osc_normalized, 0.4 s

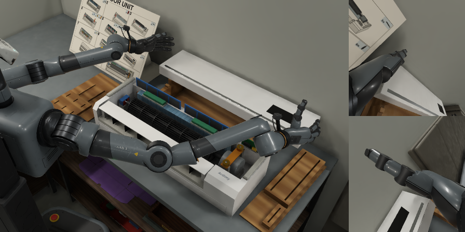R 505 -894 222, 96 12 -24, 10 -99 -9, 65, tips 124 25 44, 29 106 123, 6 107 125, -18 107 121. L 703 -278 243, -10 -99 -8, -96 8 26, 28, tips 58 -103 74, 33 -143 96, 6 -153 101, -22 -144 97. Base. Camera -554 -849 1165, 66 28 -69, 39 -92 0

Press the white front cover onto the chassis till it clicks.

[-0.018, -0.026, -0.049, 0.025, 0.002, -0.010, -0.35, 0.000, 0.000, 0.000, 0.000, 0.000, 0.000, 0.000, 0.000, 0.000, 0.000, 0.000, 0.000, 0.035, -0.015, -0.043, -0.014, 0.029, 0.003, 0.42, 0.000, 0.000, 0.000, 0.000, 0.000, 0.000, 0.000, 0.000, 0.000, 0.000, 0.000, 0.000, 0.000, 0.000, 0.000]
